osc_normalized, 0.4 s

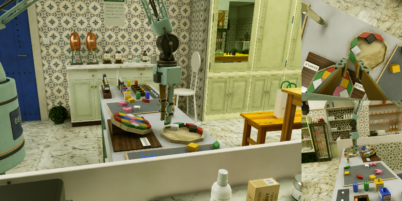R 778 -25 824, 0 0 -100, 29 -96 0, 23. Camera 449 -1046 1204, 23 93 -27, 97 -24 1

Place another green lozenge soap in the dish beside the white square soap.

[0.003, -0.004, -0.079, 0.000, 0.000, 0.000, 1.00]
